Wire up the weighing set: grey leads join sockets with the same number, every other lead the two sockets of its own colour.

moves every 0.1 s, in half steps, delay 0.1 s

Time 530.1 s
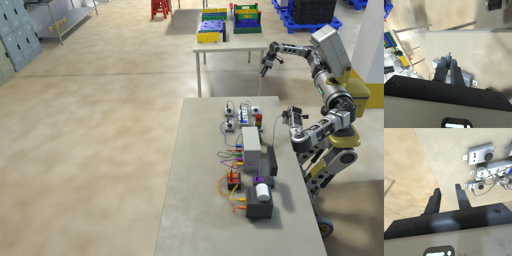C537 R609747717467594502493500400034e695716732 L631775624502569573454565440012e615731511

L516490617504528537500
L516490617504526537500e473492632
L513490618503526537500
L510490617503526537500
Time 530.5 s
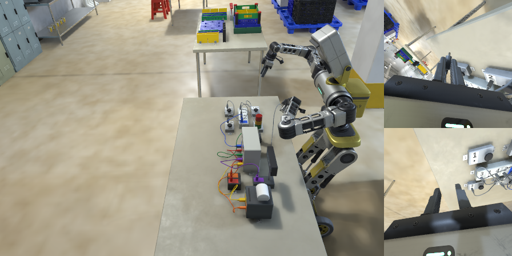C537 R609747717467594502493500400034e695716732 L635772649499566575427550454012e607732539

L496490613503524537500
L455490592503524535500
L410492569502522532500e501442540
L384494550500520532500e500430525
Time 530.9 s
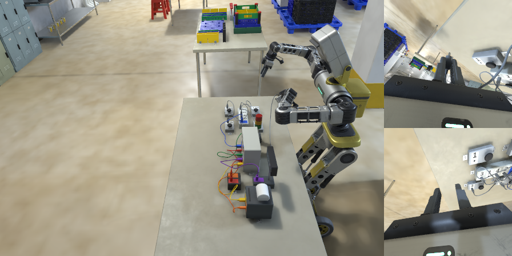C537 R609747718467594502493500400034e695716732 L630770672496564577409529471012e607726562

L379494540501520530500
L389494535502516526500
L403496531501512522500
L422512525501510517500
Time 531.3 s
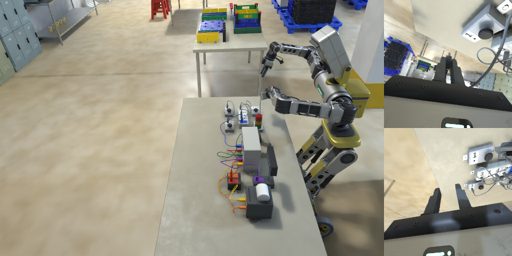C537 R609747717467594502494500400034e694717732 L607769680494563578402510484012e608714568

L441528518502508513500
L465552511501506511500e506548513
L481570506499504508500e509548516
L490572505e511548518
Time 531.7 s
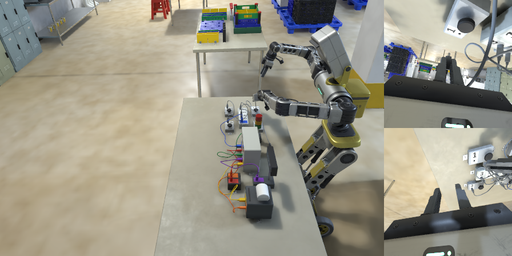C537 R609747717467594502494500400034e694716732 L596777684493562578401501490011e609721572

L491562508e513548517
L487540513e514540515
L486518516e514528515
L489506513e510518514
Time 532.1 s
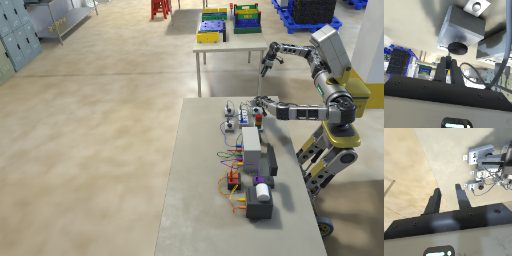C537 R609747717467594502494500400034e695716732 L594788685493562578400500490012e612731576

L493504508e508510509
L496502505e504504506
L497500501e502502501
Le500502500
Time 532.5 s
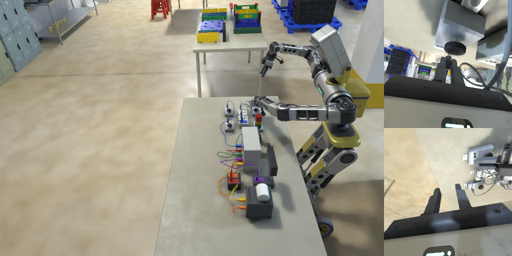C537 R609747717467594502494500400034e695716732 L593789688493562578400500490012e614734578

hold
hold
L498502499502500501500
L497506497
L497510497
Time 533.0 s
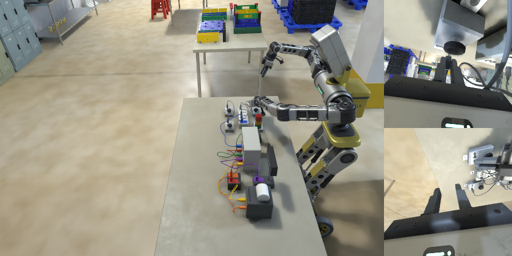C537 R609747717467594502494500400034e695716732 L592789688492562578400500490012e614734578

L500510500
L502510501
L500510500
L498514499
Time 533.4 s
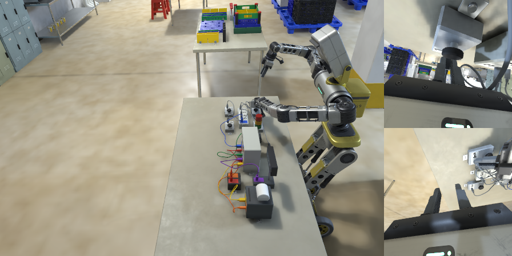C537 R609747717467594502494500400034e695716732 L592791687492561579400500490012e614736578

L500518500
L501522498
L501526498
L501530498
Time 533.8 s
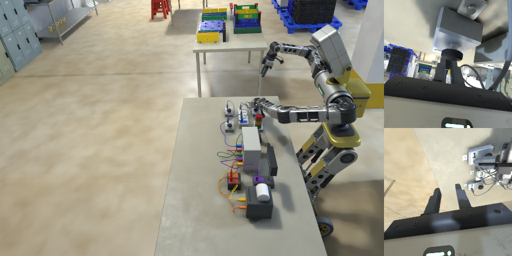C537 R610746717467594502494500400034e695716732 L592791687492560580400500490012e614737577

L501526498
L501524498
L501528496
L501532496
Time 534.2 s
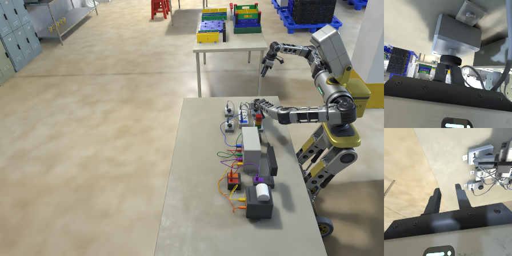C537 R610746717467594502494500400034e695716732 L592793687492560580400500490012e615739577

L502538494
L502542494
L502546494
hold
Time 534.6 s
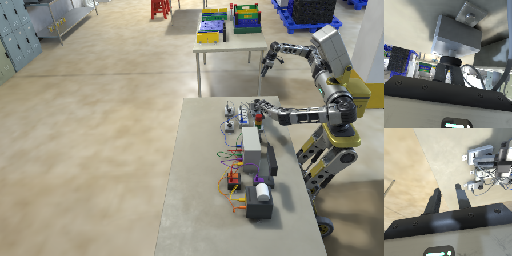C537 R610746717467594502494500400034e695716732 L592793687492557581400499490012e615740577

L503546492
hold
hold
L502524494480500496500e502484520
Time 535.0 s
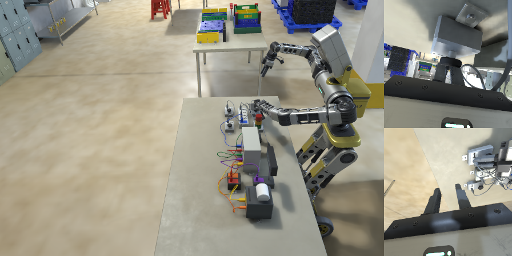C537 R610746717467594502494500400034e695716732 L592793687492557582400499490012e615740577

L503508499476502496500e500464525
L503504499480502496500e503474518
L503502497491500497511
hold
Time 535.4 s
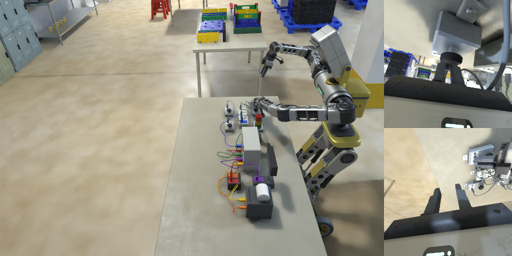C537 R609747718467594502493500400034e695716732 L592793688493564576400500491012e615736580

L501500498
hold
hold
hold
hold
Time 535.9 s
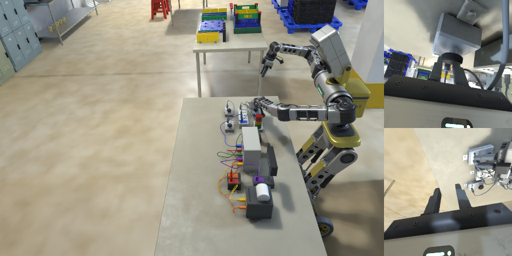C537 R609747717467594502494500400034e695716732 L592793687493566575400501490023e615735580

hold
L501500498
L499490489506500502500
L499476477511500504500
L504452457
L508430439500498500511
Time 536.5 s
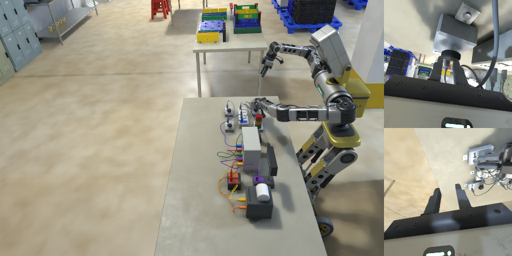C537 R609747717467594502494500400034e695716732 L592790684492562578400500491023e613734576

L509416429494498500500
L509412427491498501500e480402432
L508412425489496503500e491402432
L509414423487496502500e499412432
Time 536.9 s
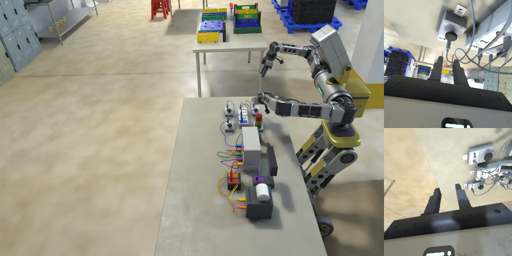C537 R609747717467594502494500400034e695716732 L594772669490565575401498489023e606714561

L510416419485496501500e506422430
L509420415485496501500e514426427
L508424412485496501500e520432427
L509430408483494501500
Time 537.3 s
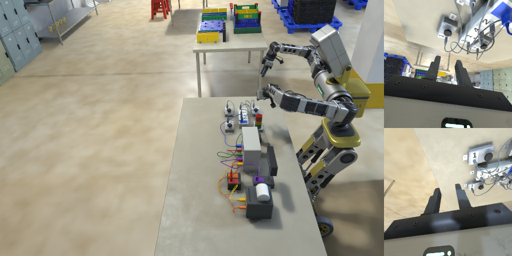C537 R609747717467594502494500400034e695716732 L596754651486572568401495485034e607697546

L511434403482494503500
L511440398480494502500
L512448394480494502500e539462420
L511454390480494502500e545468420
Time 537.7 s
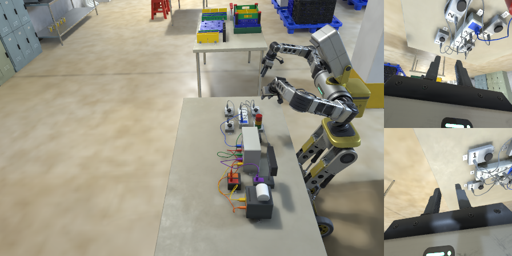C537 R609747717467594502494500400034e695716732 L598741630482580557402492481034e614685530

L512460388480494502500e548478419
L513466386480494502500e552486420
L512472382478494501500e554494421
L513478380478494501500e555504423
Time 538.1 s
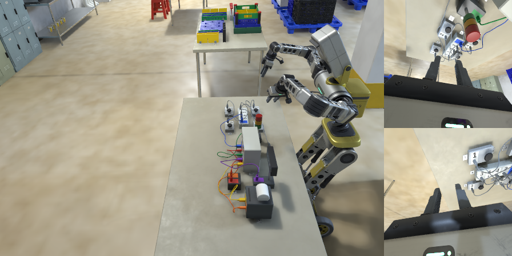C537 R609747717467594502494500400034e695716732 L600733609478585547403487478034e624680512

L513482380480494502500e559512425
L513488380480494502500e562518428
L513492378478494501500e563526432
L513496378478494501500e561536436
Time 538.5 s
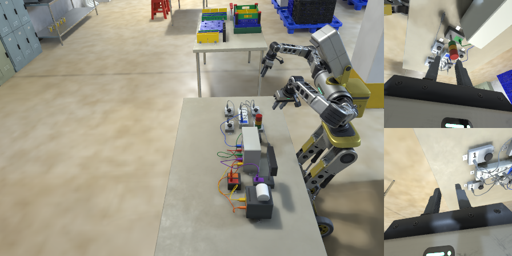C537 R609747717467594502494500400034e695716732 L603729580474591532405482475034e637683496

L513502378480494502500e563546439
L513508378480494502500e566552442
L513514378481496500500e565560450
L513518378481496500500e563568458
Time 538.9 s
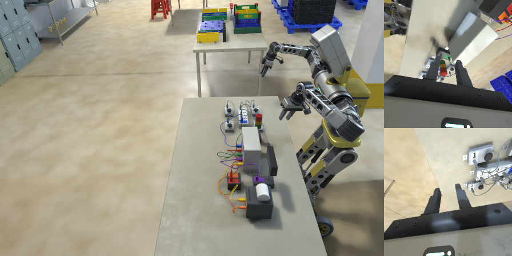C537 R609747717467594502494500400034e695716732 L606730554471594518406477474034e651692482

L513524380483494501500e568574461
L514530380485494501500
L513536384485496501500
L512542388485496501500
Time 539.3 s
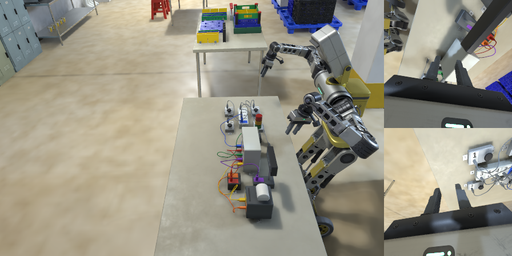C537 R609747717467594502494500400034e695716732 L609735529469595507408472473034e665708474

L513544399487496500500
L511542415490496499500
L508536437492498499500
L505526460494498500500
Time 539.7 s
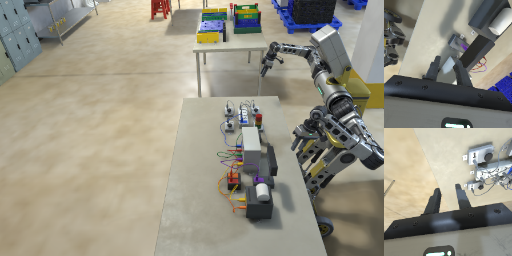C537 R609747717467594502494500400034e695716732 L612744510469595499409470472034e679724472

L503512480
hold
hold
hold
B495500500
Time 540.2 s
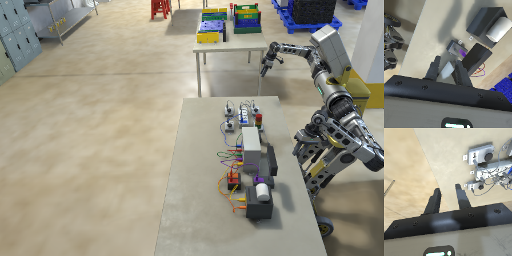C537 R609747717467594502494500400034e695716732 L612747506469595497409469473034e683728473

B483500500
B468500500
B455500500
B450500499
